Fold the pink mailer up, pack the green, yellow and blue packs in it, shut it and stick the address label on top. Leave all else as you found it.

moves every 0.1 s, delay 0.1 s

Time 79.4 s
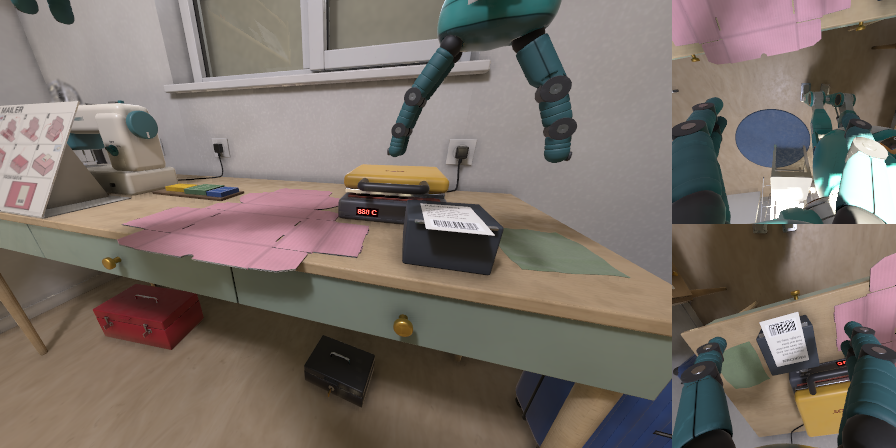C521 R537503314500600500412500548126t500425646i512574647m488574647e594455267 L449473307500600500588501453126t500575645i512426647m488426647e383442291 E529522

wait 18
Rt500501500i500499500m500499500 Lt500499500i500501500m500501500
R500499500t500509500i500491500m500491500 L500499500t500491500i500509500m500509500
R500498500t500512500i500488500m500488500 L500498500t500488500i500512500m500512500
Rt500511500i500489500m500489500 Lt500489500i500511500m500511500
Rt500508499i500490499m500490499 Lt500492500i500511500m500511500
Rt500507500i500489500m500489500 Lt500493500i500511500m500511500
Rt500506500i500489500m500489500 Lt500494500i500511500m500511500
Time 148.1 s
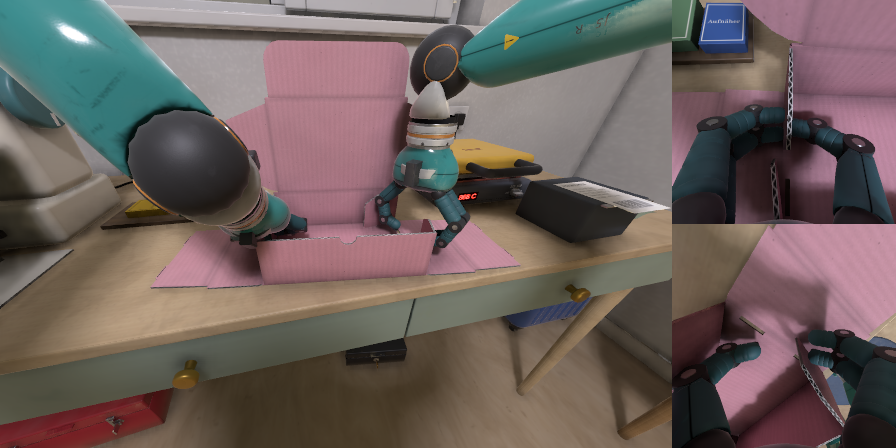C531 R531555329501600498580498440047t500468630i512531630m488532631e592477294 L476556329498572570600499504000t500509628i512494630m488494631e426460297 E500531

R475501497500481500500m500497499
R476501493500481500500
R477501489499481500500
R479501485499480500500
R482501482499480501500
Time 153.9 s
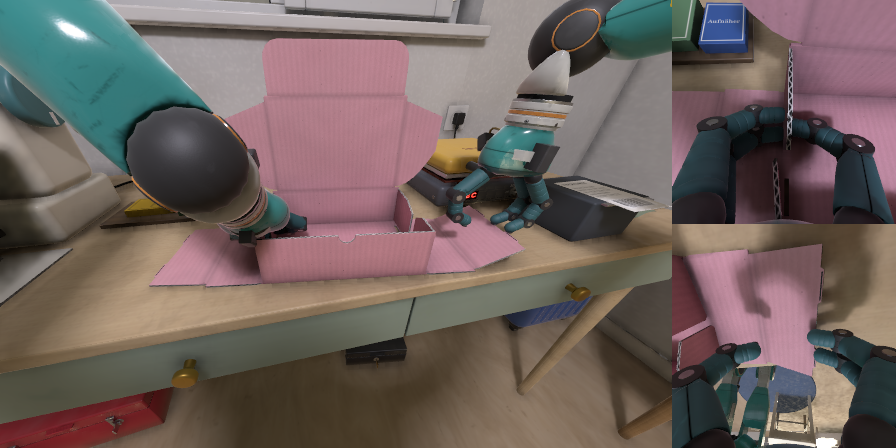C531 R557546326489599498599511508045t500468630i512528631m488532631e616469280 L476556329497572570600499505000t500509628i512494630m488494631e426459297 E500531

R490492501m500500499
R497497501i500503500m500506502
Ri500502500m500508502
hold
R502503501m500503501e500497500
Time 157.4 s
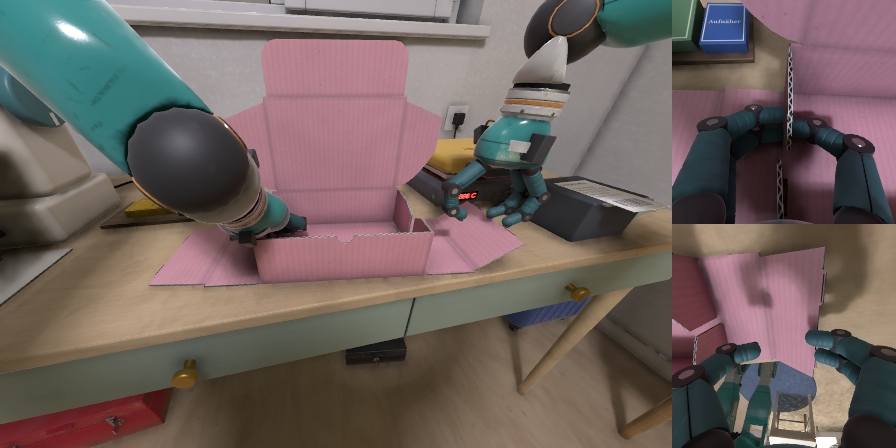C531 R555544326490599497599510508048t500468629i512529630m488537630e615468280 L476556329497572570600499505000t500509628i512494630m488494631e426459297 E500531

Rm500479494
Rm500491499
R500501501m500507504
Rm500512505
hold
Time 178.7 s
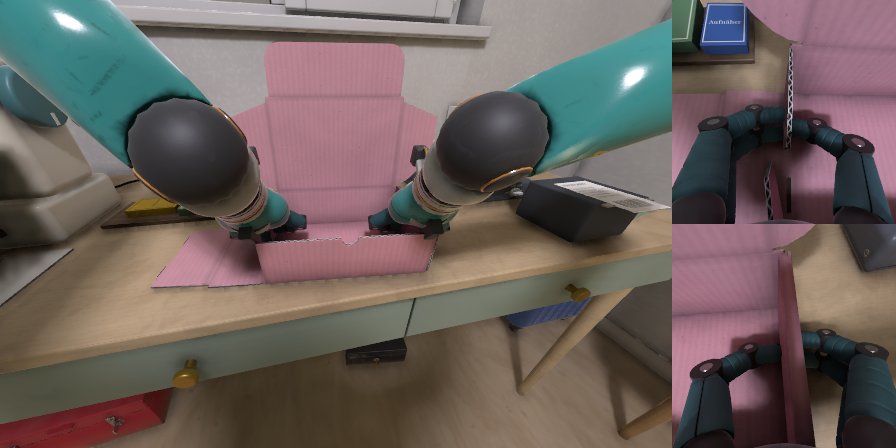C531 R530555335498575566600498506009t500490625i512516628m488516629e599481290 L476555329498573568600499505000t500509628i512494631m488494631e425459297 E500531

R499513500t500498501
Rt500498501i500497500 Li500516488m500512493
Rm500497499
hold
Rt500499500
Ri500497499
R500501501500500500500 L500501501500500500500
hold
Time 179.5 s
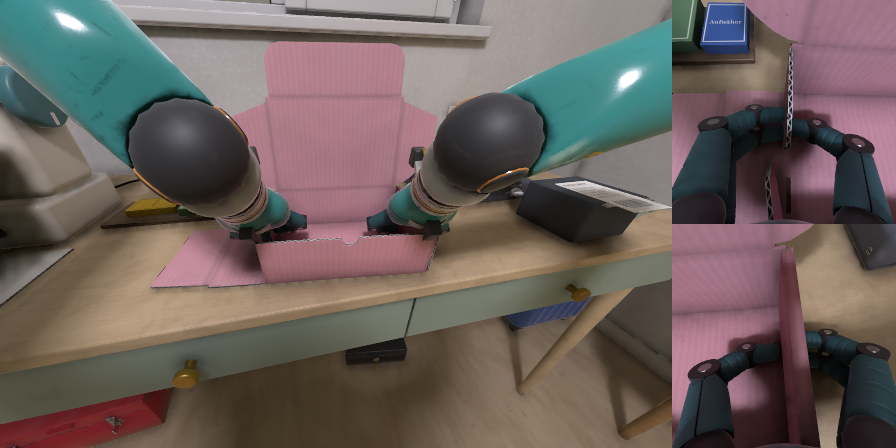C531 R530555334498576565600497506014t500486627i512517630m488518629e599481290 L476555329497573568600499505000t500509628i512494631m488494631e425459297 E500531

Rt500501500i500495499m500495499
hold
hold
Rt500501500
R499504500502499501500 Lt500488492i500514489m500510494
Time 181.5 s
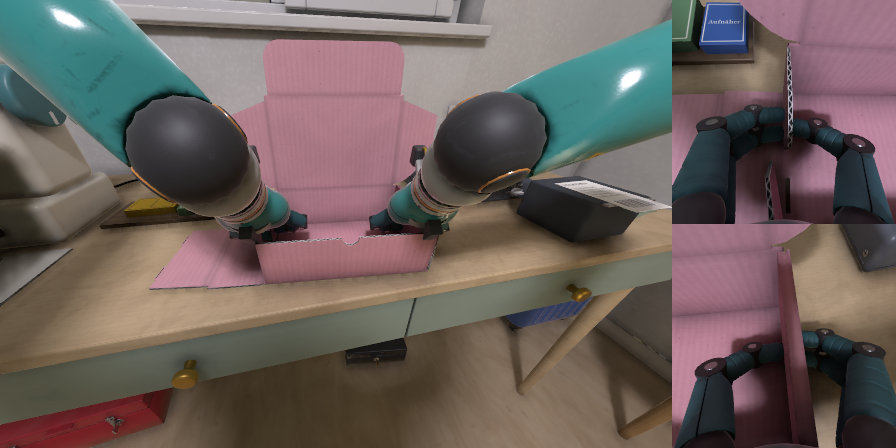C531 R530555334499575566600497505006t500493626i512515630m488516630e599482289 L476555329498573568600499505000t500510628i512494630m488494631e425459297 E500531

R499506500
R500508500 L500503501
R500509499t500507495
R500510499
R500512499
R500513499
Rt500507495
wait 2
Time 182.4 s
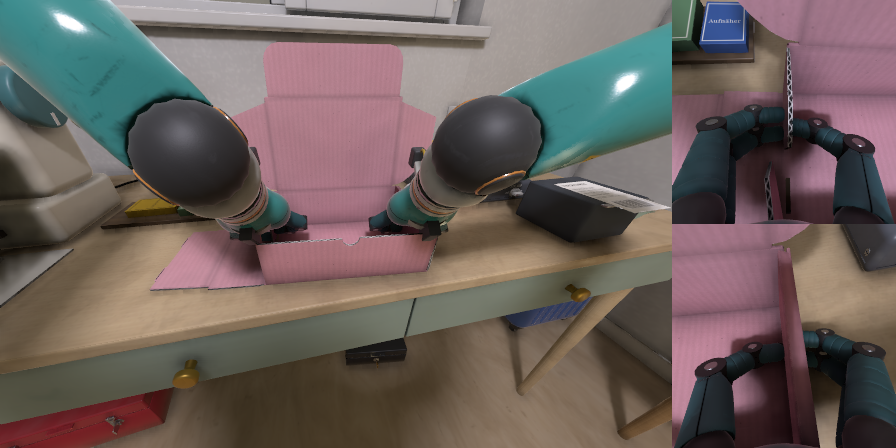C531 R530556335499575566600497506006t500493625i512515630m488516630e599482290 L476555329498573568600499505000t500510628i512494630m488494631e425459297 E500531

R499514499t500505496i500492496m500492496
Rt500501499i500497499m500497499
R499515499t500501500i500499500m500499500
Rt500500501
Rt500495504i500499500m500499500
Rt500497503i500497499m500497499
Rt500500501i500495498m500495499
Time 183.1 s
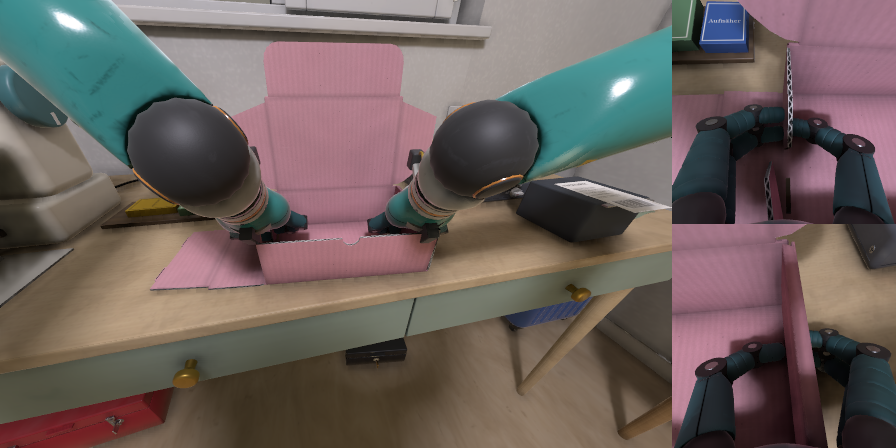C531 R529556335498575566600497506012t500490628i512519631m488519630e599483290 L476555329498573568600499505000t500510628i512494630m488494631e425459297 E500531

Rt500503499i500493498m500494499
hold
Rt500501499i500494498
R501511500t500502499i500493498m500493499
Rt500506496i500489495m500489496
R500511500t500510493i500485493m500485494
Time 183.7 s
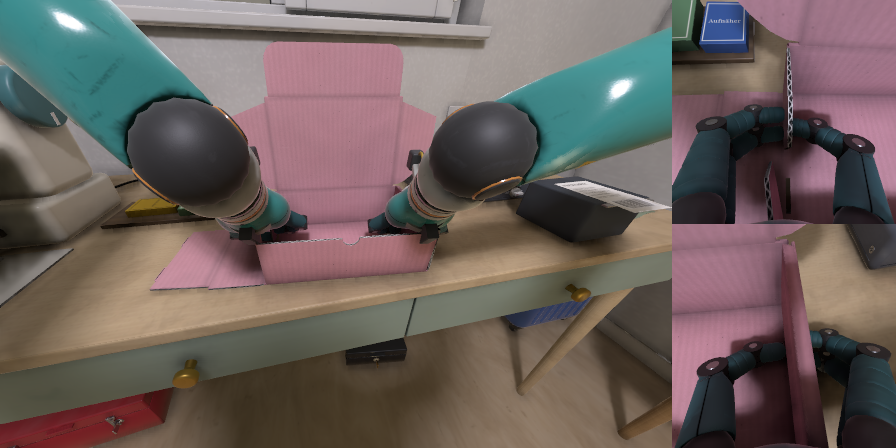C531 R529556335498575566600497506008t500494627i512518631m488519630e598483290 L476555329498573568600499505000t500510628i512494630m488494631e425459297 E500531

hold
Ri500485493
hold
hold
hold
R500510499
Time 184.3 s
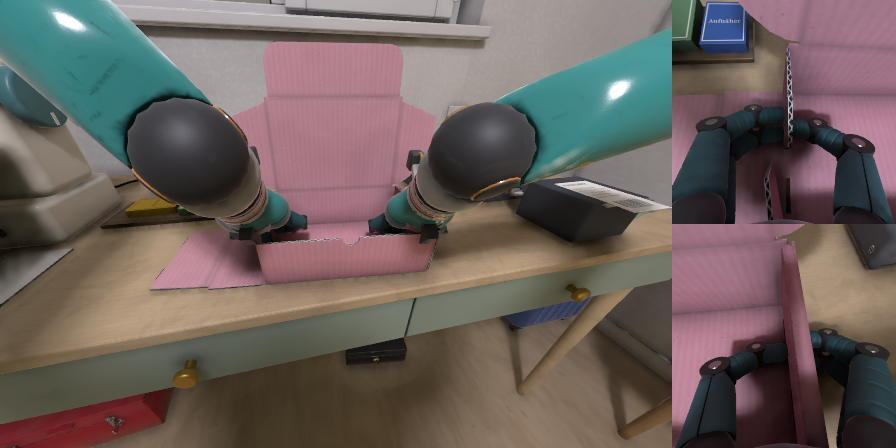C531 R529556335499575566600497506005t500496625i512518630m488518629e598483290 L476555329498573568600499505000t500510628i512494630m488494631e425459297 E500531

R501505499
R501500499
R501497500
R500496500
R499496500
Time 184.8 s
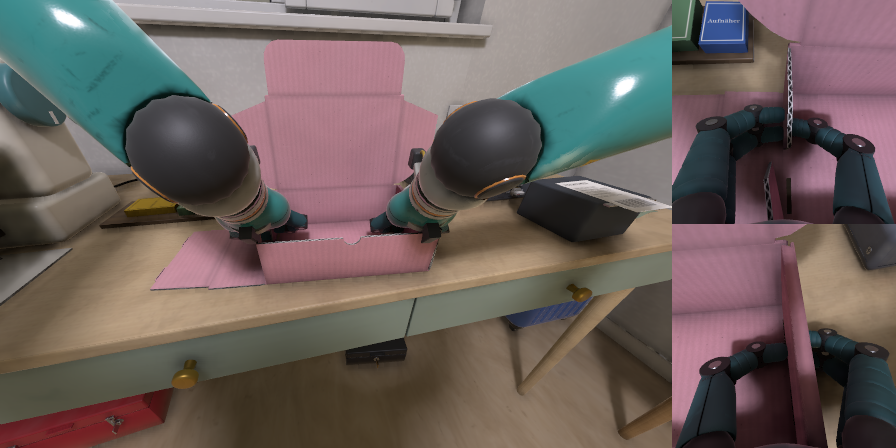C531 R530556334499575567600497505005t500496626i512517631m488518630e599483289 L476555328498573568600499505000t500510628i512494630m488494631e425458297 E500531

hold
R499500499m500485493
R499502499
R498504499
R498504499
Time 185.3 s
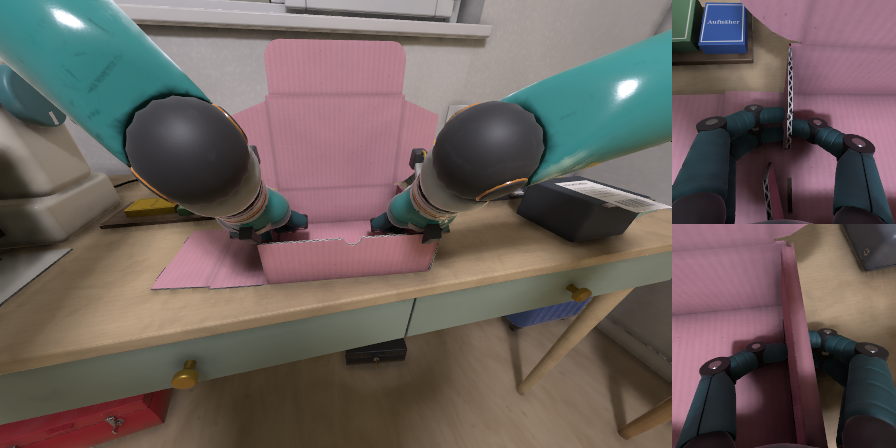C531 R530556335499574567600497505005t500496626i512517631m488518630e599483289 L476555329498573568600499505000t500510628i512494630m488494631e425459297 E500531

R498505499
R499507499501497503500
R499508499
R499509499e503503498
hold
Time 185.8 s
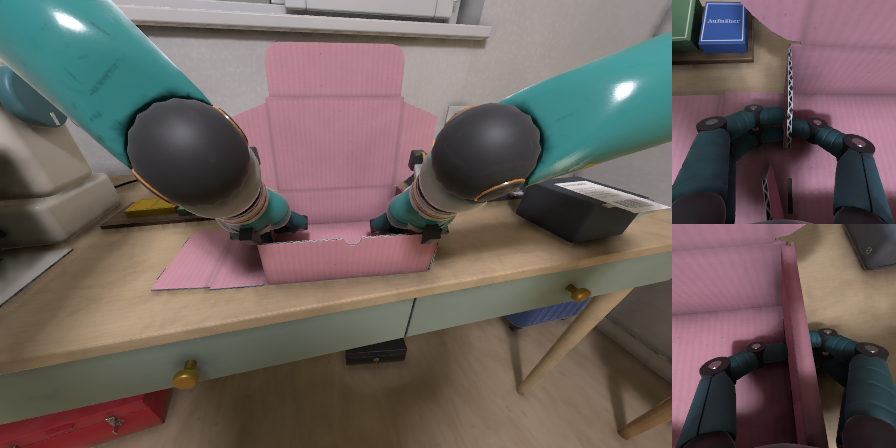C531 R530556335498575567600497506005t500496626i512518631m488518630e599483290 L476555329498573568600499505000t500510628i512494630m488494631e425459297 E500531

hold
hold
R498511499t500504497i500492496m500492497
R498513499t500500501i500499500m500499500
R498514499t500500501i500499500
Rt500500501
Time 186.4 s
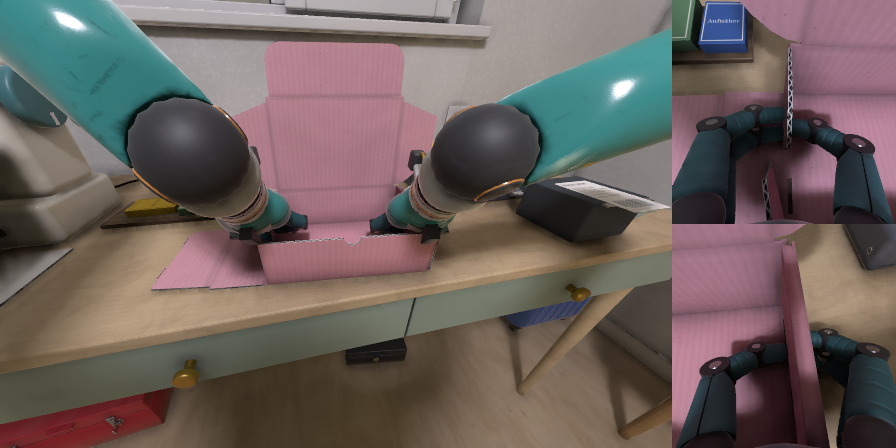C531 R530556335498574567600497506006t500496626i512519631m488519629e599483290 L476555329498573568600499505000t500510628i512494630m488494631e425459297 E500531

Rt500495504i500499500m500501502
R499513499t500497502i500497499m500499501
Rt500499500i500495498m500497500
Rt500502498i500494497m500496500
Ri500494498
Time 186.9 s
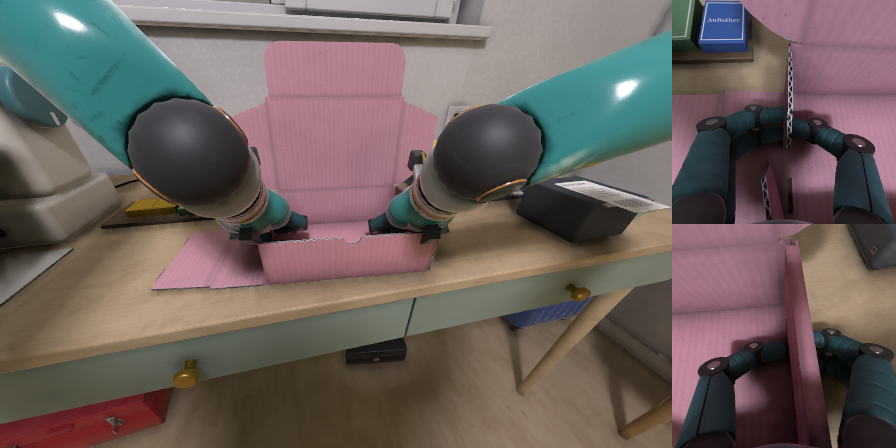C531 R529556335497575567600498507009t500495627i512520631m488521628e599482290 L476555329498573568600499505000t500510628i512494630m488494631e425459297 E500531

Ri500494498
R500512499t500489503i500494500m500495502
R503507499t500489503i500493500m500494502
R505501499i500492499m500493502
R505501500i500492498m500492502
Ri500492498m500492502 Li500507497
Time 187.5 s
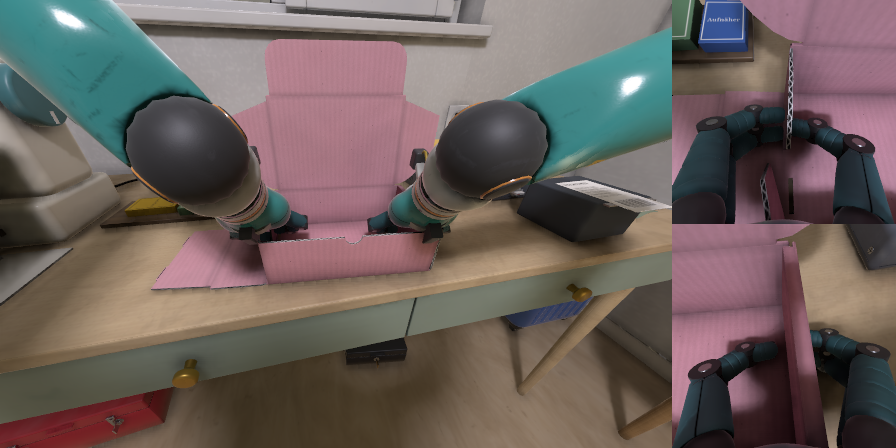C531 R531556335498574567600498506017t500484630i512518632m488519631e600482289 L477555328498573568600499505000t500510628i512494630m488494631e425458297 E500531

R502504500i500492498m500492501
R501506500i500491497m500492500
R501507500i500491496m500491500
R501508499
Ri500491495m500491499
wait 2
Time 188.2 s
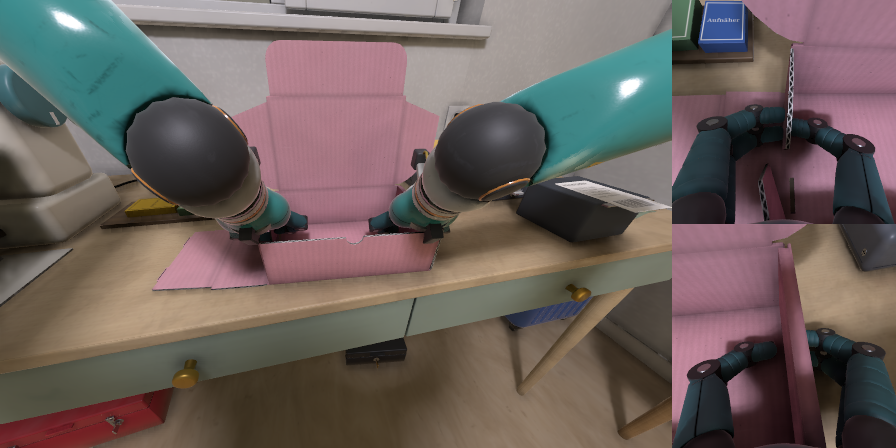C531 R531556335499574567600497505015t500484630i512516632m488517631e599482289 L476555328498573568600499505000t500510628i512494630m488494632e425459297 E500531

R500504500501498502500t500504500i500496498m500496500 L500501501t500498499i500503498m500502499
R500501500501499501500i500497498m500498499 L500500501500500500500t500500501i500501500m500501500
R499500500t500504500 L500500501t500502500i500499500m500498500
Rt500504500 Lt500503500i500497500m500497500
Ri500498499m500499500 Lt500504500i500496500m500496500
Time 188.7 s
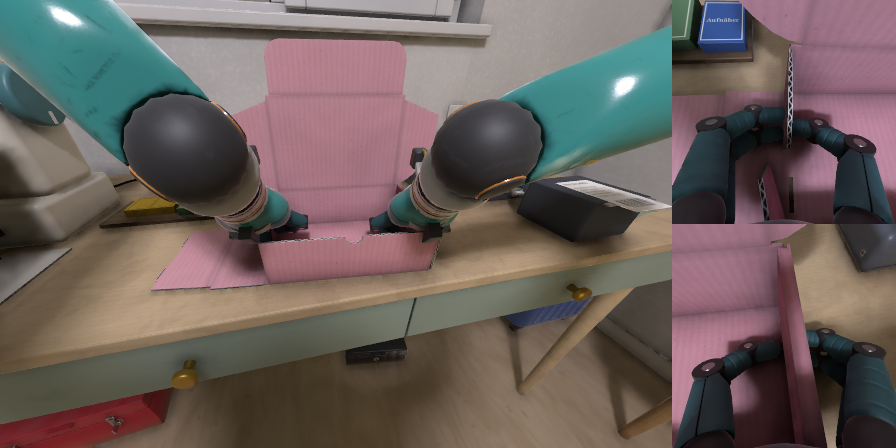C531 R531556335500574567600496505011t500489630i512516632m488517631e599482289 L477555328498573568600499505002t500512628i512493630m488492632e425458297 E500531

Rt500503500 Lt500509502i500490500m500490500
Rt500503500i500499499m500499500 Lt500515501i500481499m500483499
Rt500499499i500498499m500498499 Lt500519502i500481500m500480499
Rt500502497i500495497m500495497 Lt500512500i500485500
R501501500t500504495i500493496m500493496
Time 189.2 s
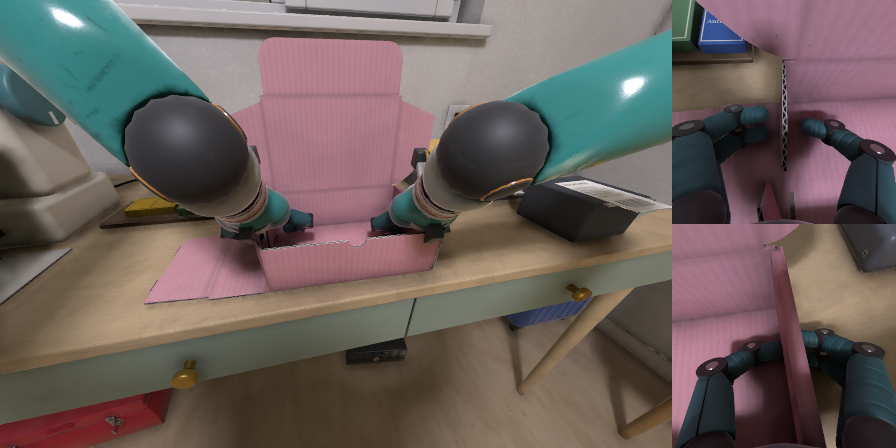C531 R531556335498574567600497506008t500490629i512514631m488516631e600482289 L476555328498573568600499505041t500530630i512473630m488472631e425458297 E500531

Rt500506496 L500501499
R501502500i500495498 Lt500501500
Rm500495498 L500501499
hold
Rm500494498
Ri500495498
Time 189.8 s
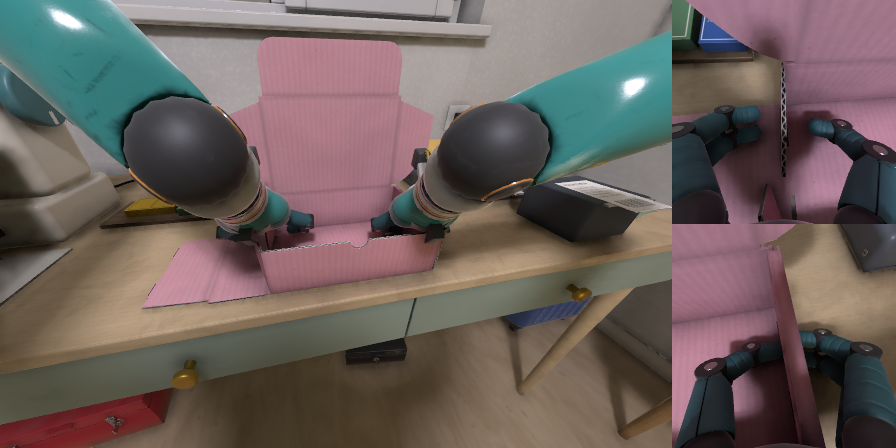C531 R531556335498574567600497506006t500491629i512513630m488515630e600482289 L476555328498573568600499505046t500532630i512469630m488469631e425459297 E500531

L500495497
L501485492
L502476488498500499500
L502472487494500498500e492471494
L500471488490499497500e488465491
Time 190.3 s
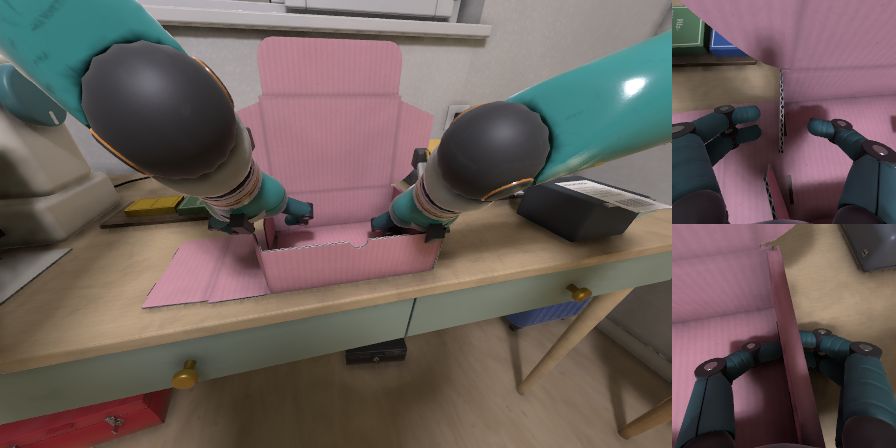C531 R531556335498574567600497506006t500491629i512513630m488515630e600482289 L477546323499576565600498505046t500532630i512469630m488469631e423451295 E500531

L500472490486499496500e483464487
R502501503 L496476493483498495500e479467484
R504501509 L492479497482498495500
R505501513501499501500 L487485499481499496500
R506501515501498500500 L482488502481500496500
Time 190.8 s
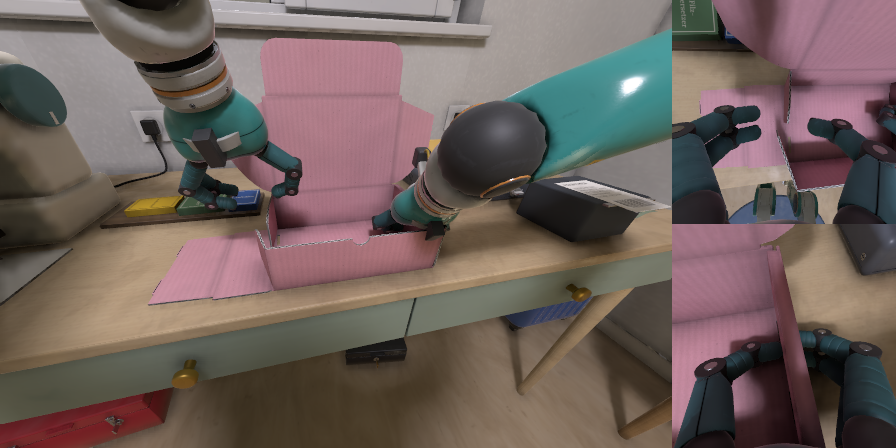C531 R532556338498574567600497506006t500491629i512513630m488515631e600482289 L473534320503591540599492509046t500532630i512469630m488469631e412434287 E500531

R507501515 L476493505482499495500
R506501515 L472496507482499495500
R506501515501499501500 L471497507482500496500
R506501515501498501500 L471497507482500497500
R506501512 L477499505485500497500
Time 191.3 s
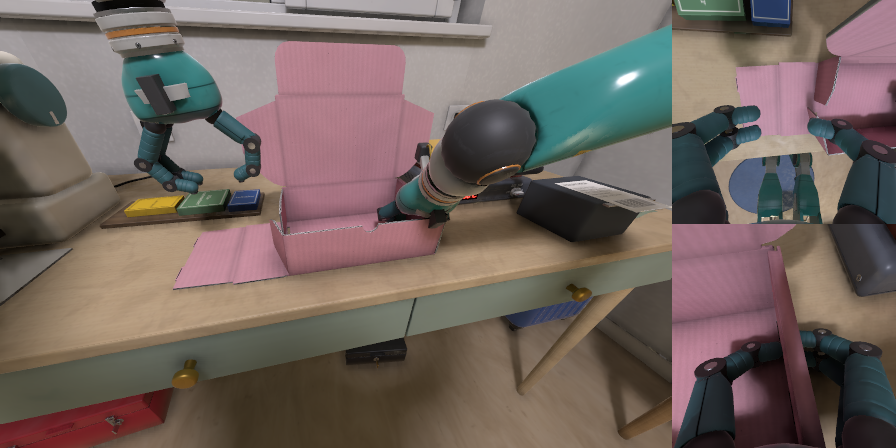C531 R535556345496574567600497509006t500491629i512513631m488514630e602480288 L459531322510599509598489514046t500532630i512469630m488469631e400435280 E500531

L489500503e496504499
hold
hold
hold
hold
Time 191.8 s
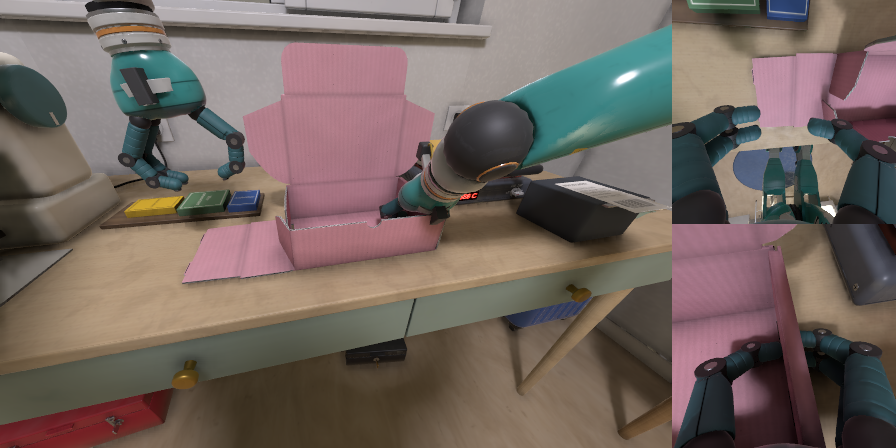C531 R536556347496574568600497509006t500491629i512513631m488514630e602480288 L456531323512599502598488515046t500532630i512469630m488469631e399436279 E500531

L500500500500501500500 B500499501
L499500501 B500497503
R499501499 B500495504
R499501499500501501500 L499500502500501500500 B500493505
R499501499500502501500 L498500503 B500492507
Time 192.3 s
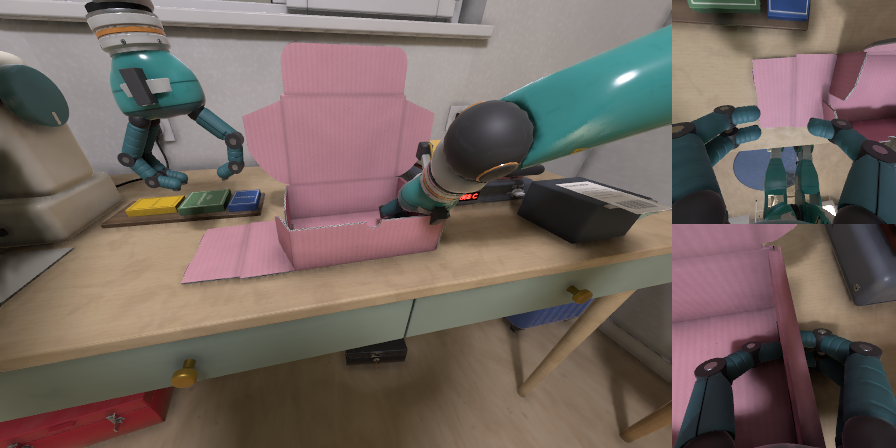C531 R536556346497574567600497508006t500491629i512513631m488514630e602480288 L456531323512599502598488513046t500532630i512469630m488469631e399436279 E500531

R499501498 L497500503500502500500 B500491508
R498501498501501500500 L497500503 B500490509
R498501498501502500500 L497500504500502500500 B499488510
R498501498501502501500 L497500504500502500500 B499487511
R497501497500503501500e496500503 L497500504500503500500 B500486511
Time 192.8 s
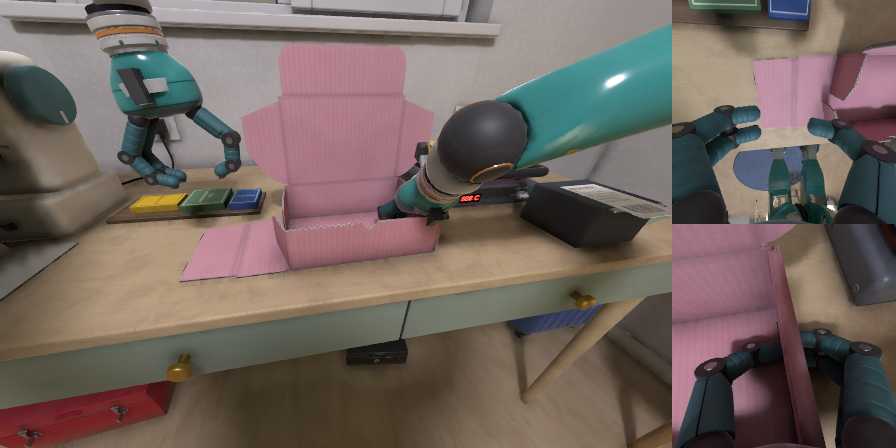C531 R535556346499574568600497505006t500491629i512513631m488514631e601481289 L454531325512599501599488510046t500532630i512469630m488469631e398437279 E500531

R497501497500503500500 L497500505500503500500 B500485512
R497501497501502500500t500506497i500494498m500493497 L496500505 B500485513
R497501497501503501500 L496500505500502500500 B500484514
R497501497 L495500505500503500500 B500484514
R497501498501503500500 L496501505500503500500 B500483514
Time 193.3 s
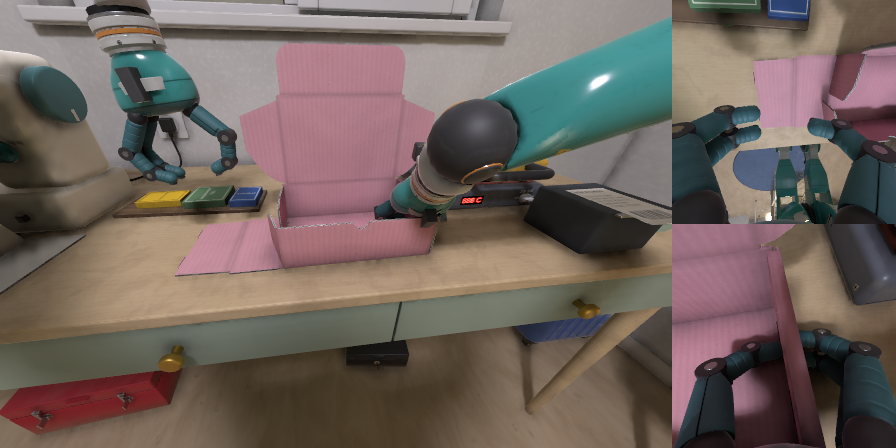C531 R534556344502574567600497500006t500491629i512513631m488514631e598481290 L452531328513599501599487505046t500532630i512469630m488469631e397438279 E500531

R497501498501503500500 L496500506500503500500 B500483514
R497501498501503501500 L496500506500503501500 B500484514
R497501498501503500500 L496500505500503501500 B499484513
R497501498500503500500 L496500505500503500500 B499484513
R497501498501503501500 L497500505500502500500 B500485513
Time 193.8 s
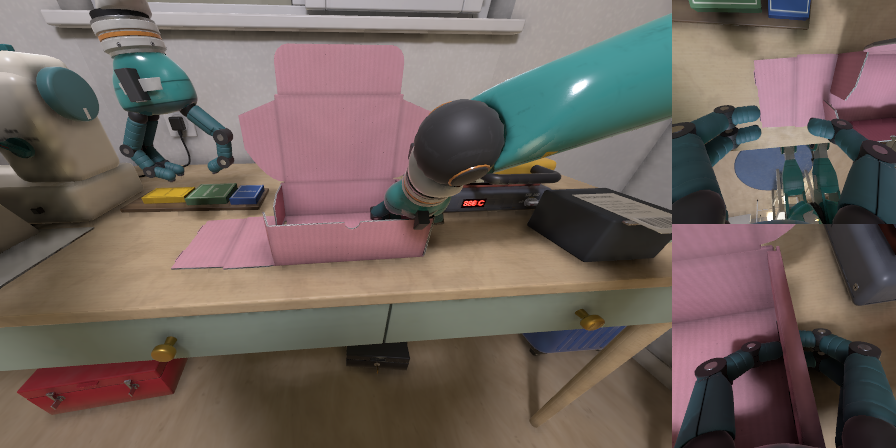C531 R532556343506574567600497495006t500491629i512513631m488514631e596482291 L450531330512599500599488500046t500532630i512469630m488469631e398440280 E500531

R498501498501502501500 L497500505500502500500 B500486512
R497501498500502500500 L496501505500502500500 B500487511
R498501499501502500500 L497501504500502500500 B500488511
R498501499501502500500 L498500504500502500500 B500489510
R498501499501502500500 L498500504500502500500 B500490508
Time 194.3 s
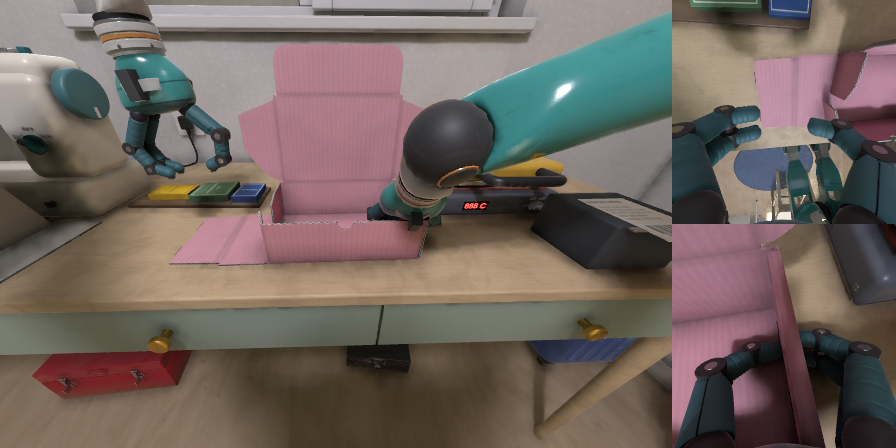C531 R531556341509574567600497490006t500491629i512513631m488514631e594484292 L448531333512599500599488496046t500532630i512469630m488469631e398441280 E500531

R498501499 L498500503 B500491507
R498501499501501500500 L498500502500501500500 B500492506
L498500502500501500500 B500494505
R500501500500501501500 L499500502 B500496503
B499498502
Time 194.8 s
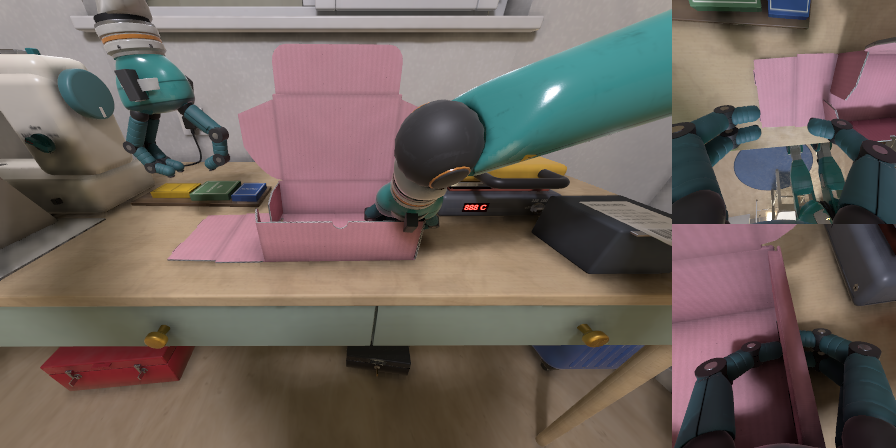C531 R530556341510574567599497489006t500491629i512513631m488514631e592484292 L447531334512599499599488494046t500532630i512469630m488469631e398441281 E500531

hold
R500501500501500500500
hold
hold
R501496499496493501500t500504498i500496498m500495498
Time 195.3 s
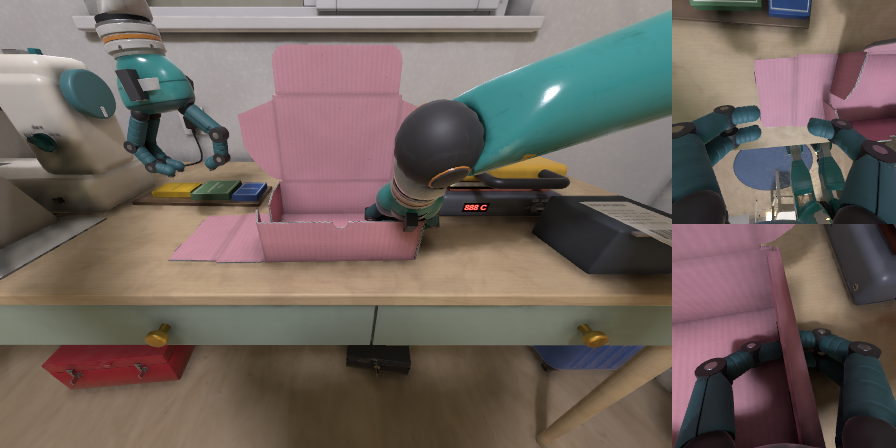C531 R530556341510574567599497488006t500491629i512513631m488514631e592484292 L447531334512599499599488494046t500532630i512469630m488469631e398441281 E500531

R503493497493487502500t500501499i500499499m500498499
R502493496490490501500t500499500i500501500m500501500
R499497494488497498500t500498500i500503500m500502500
R496499494487501497500t500496500i500504500m500503500
R496500493486501497500t500494500i500505500m500504499
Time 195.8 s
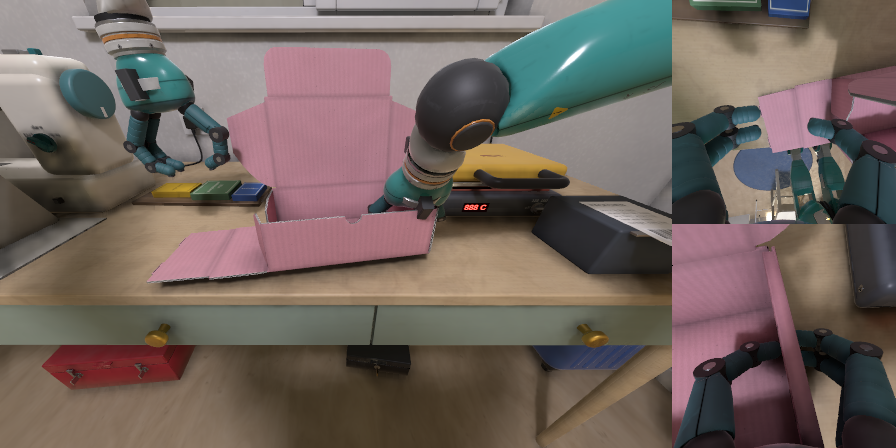C531 R530554338504585552600495501010t500488630i512515631m488517631e596477292 L447531334512599499599488494046t500532630i512469630m488469631e398441281 E500531

R497500493486502496500t500486501i500512500m500512499
R497499493486502496500t500482500i500515500m500515501
R496500493486501496500m500511500
R497500494487501496500
R496500495489501497500
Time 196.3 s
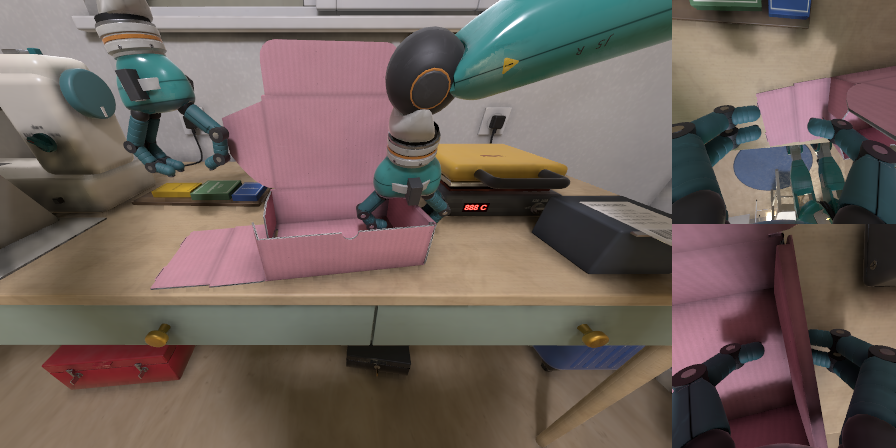C531 R529554334511595529599488500044t500470629i512530631m488531631e589475295 L447531334512599499599488494046t500532630i512469630m488469631e398441281 E500531

R497500496492501498500
R496504497t500499500
R496507499498500500500
R498509500499500500500
R499508500
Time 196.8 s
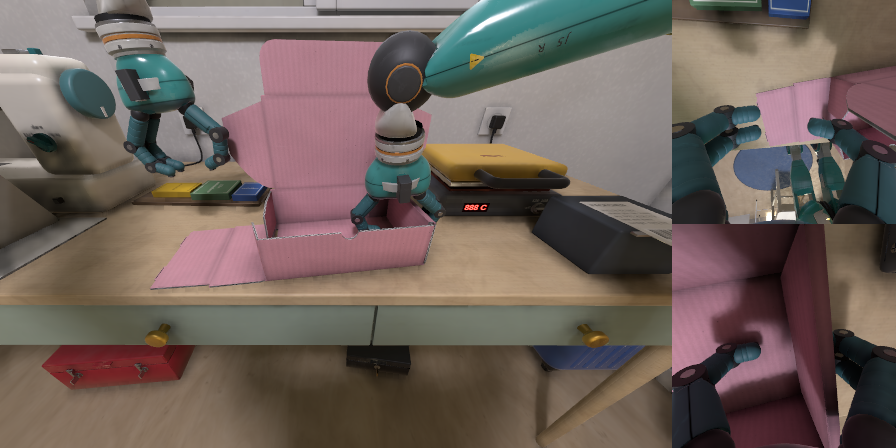C531 R527556332513597521599486501046t500468629i512531631m488531631e585476296 L447531334512599499599488494046t500532630i512469630m488469631e398441281 E500531

R500507500
R501508500
hold
Rt500498503m500498499
R502507499t500497504m500497500
hold
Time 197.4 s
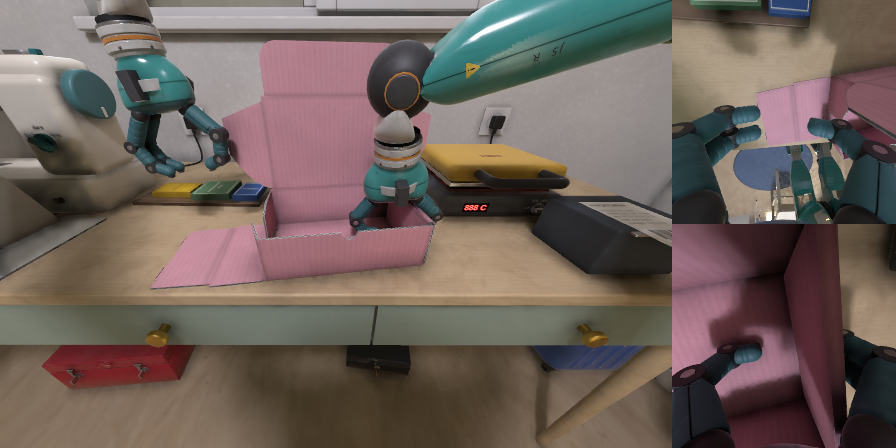C531 R526557333512597521599488501045t500470627i512531631m488532631e585477296 L447531334512599499599488494046t500532630i512469630m488469631e398441281 E500531

Rt500496505m500497500
L500501500
Rt500496505m500497499 L501504498499500500500e497507500
L502508495e493513499
Rt500495505m500496499 L501512493498500499500e490519498
L500513492e488524497
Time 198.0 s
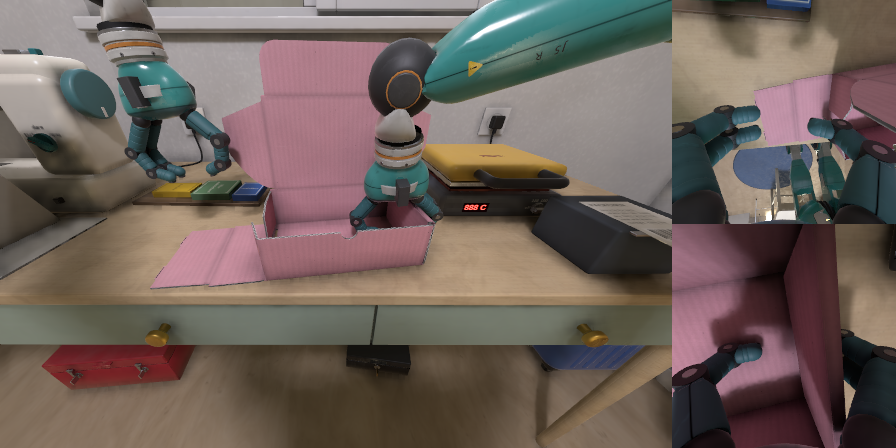C531 R526557333511597521599488501045t500470628i512531631m488532631e586477296 L448534332513599498599487494046t500532630i512469630m488469631e395446281 E500531

L497513493499499500500e486528495
Rt500494505 L494512494500498500500e484529492
Rm500496499 L491510495500497500500e485526491
Re495500501 L489507497501496501500e486522490
L489506498501496501500e488519490
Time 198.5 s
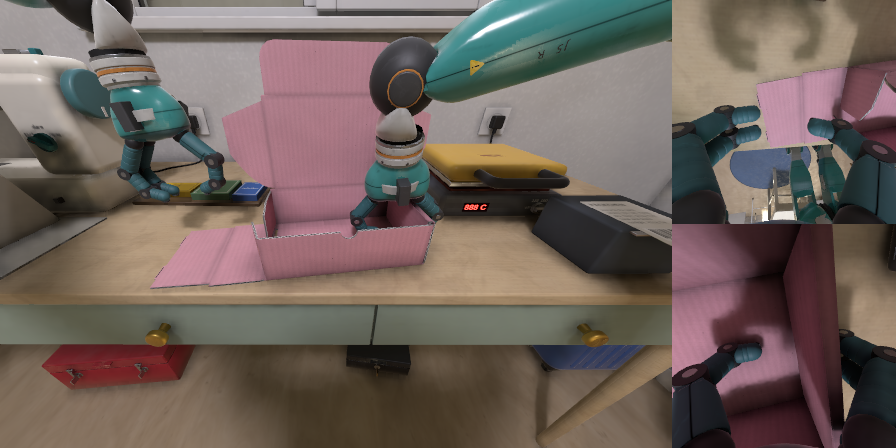C531 R526557333511597521599488501045t500469629i512531631m488531631e586476296 L445540329513599498599487498046t500532630i512469630m488469631e388461276 E500531

Rt500493506 L490504499501497501500e491514492
L493503500e494509494
L497501501
Rm500496498
L500502500500500500500
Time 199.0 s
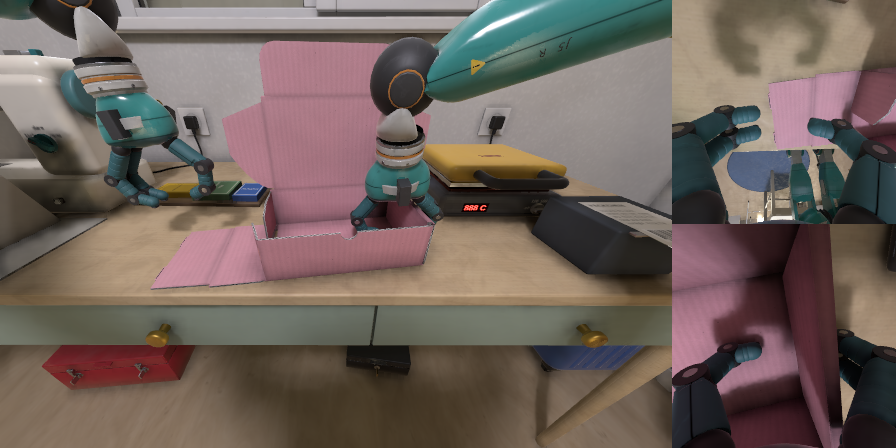C531 R526557333511597521599489501045t500469630i512531631m488531631e586476296 L442541328512599500599488501046t500532630i512469630m488469631e385465274 E500531

Rt500492504
L500500501
Le499505499
Le498513498
Rt500492505 Le498518497
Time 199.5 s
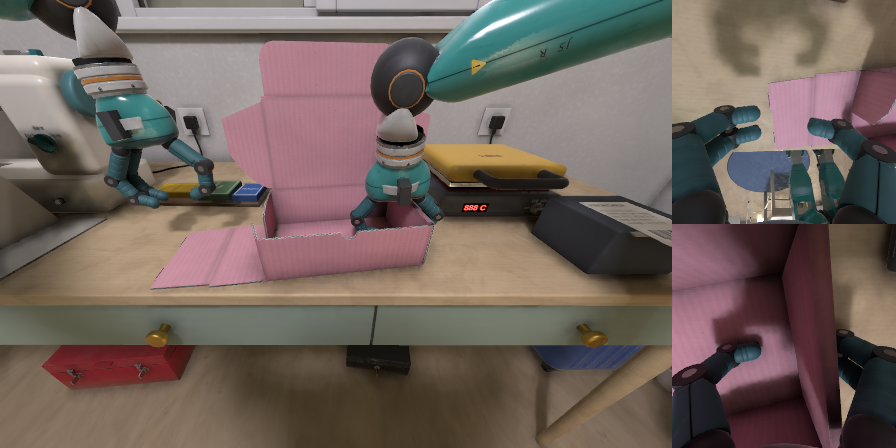C531 R527557333511597521599489501045t500468629i512531631m488531630e586476296 L442541328512599500599488501046t500532630i512469630m488469631e385468274 E500531

L499501501e499518498
Le499518497
Le500518498
Rm500497499
hold
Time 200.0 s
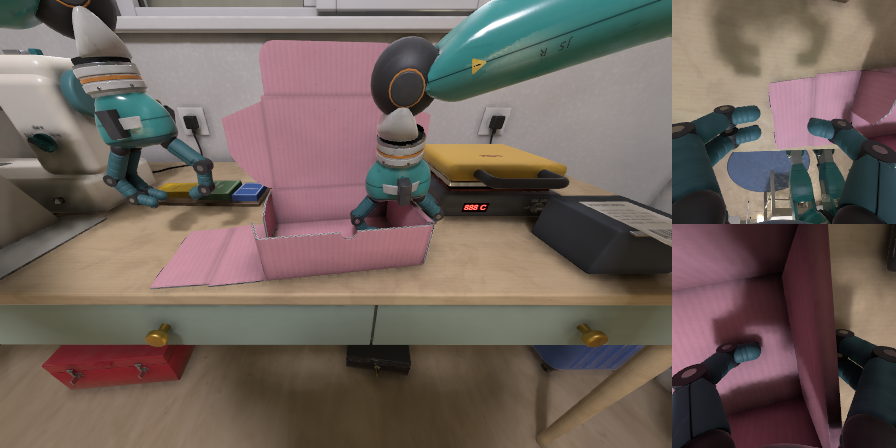C531 R527556333511597521599489501045t500468629i512531631m488531630e586476296 L442541328513599500599487501046t500532630i512469630m488469631e384476272 E500531

hold
R500511499 L502512490500496501500
R501513499 L504523479500493501500
R501513499 L505528474500492500500
R501513499t500491505 L505527476500492500500
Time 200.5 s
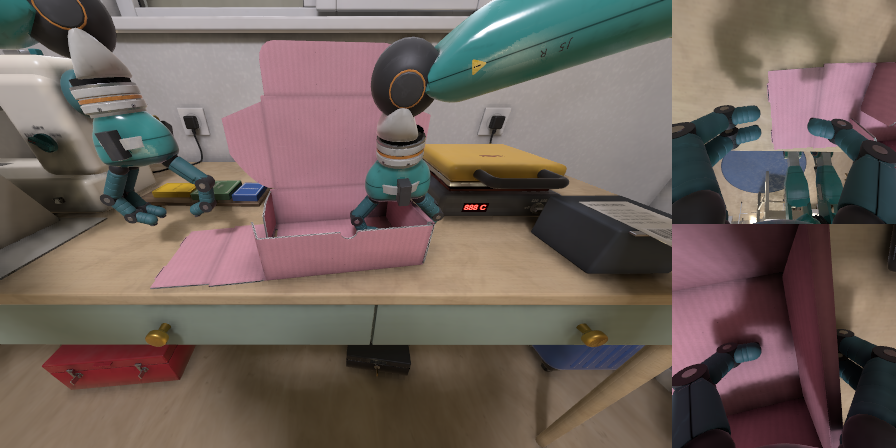C531 R527557333511597521599489501045t500469629i512531631m488531630e586476296 L444548321512599501599488509046t500532630i512469630m488469631e382478269 E500531

L503524481500494500500
Rm500497499 L502519487500496500500
L501513495
Rm500498499 L501510499
L500508501
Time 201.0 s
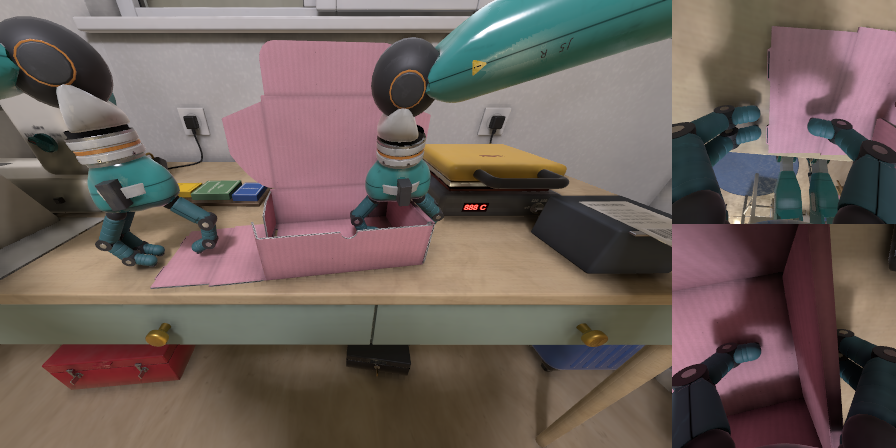C531 R527557333510597521599489501045t500469629i512531631m488531630e586476296 L445557314512599502598488516046t500532630i512469630m488469631e381482267 E500531

L499507501
L499505502
hold
Rt500492506
Rm500497500 Li500499501
L501503501
L503503502m500498502
